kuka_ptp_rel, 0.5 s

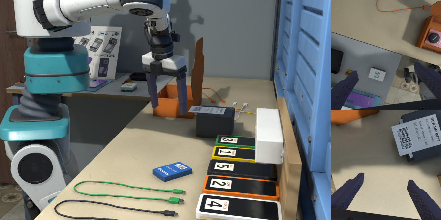R joints 107 57 -119 133 -100 62 39, 366 -180 103, 15 16 -98, 61 -79 -3, 99. L joints 135 60 -123 82 -70 99 -162, 466 427 309, 0 0 -100, 0 -100 0, 128. Torso joints 374. Base. Camera 69 -1336 441, 23 93 -28, 97 -24 0

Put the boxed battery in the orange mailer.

R: PTP_REL {A1 1.33, A2 20.96, A3 -2.60, A4 -0.90, A5 1.91, A6 8.32, A7 -15.11}
L: PTP_REL {A1 -0.04, A2 -0.03, A3 0.00, A4 -0.08, A5 0.01, A6 -0.01, A7 -0.06}
